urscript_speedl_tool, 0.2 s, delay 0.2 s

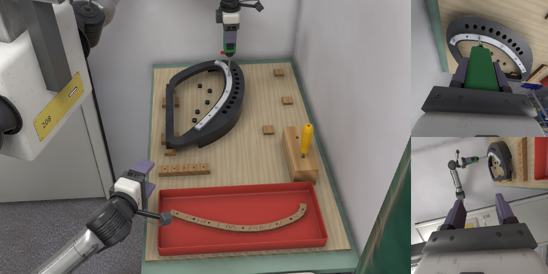R -161 840 743, 37 14 92, -5 99 -13, 60. L 67 842 1380, 0 100 0, 6 0 -100, 42. Base. Camera 1084, -1 69 72, 100 2 0

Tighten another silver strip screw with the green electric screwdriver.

speedl(in_tool([0.000, 0.000, 0.000, 0.00, 0.00, 0.00]), a=5) # right
rq_move(93) # right
speedl(in_tool([0.000, 0.000, 0.000, 0.00, 0.00, 0.00]), a=5) # left
rq_move(169) # left
set_base([0.000, 0.000, 0.00])
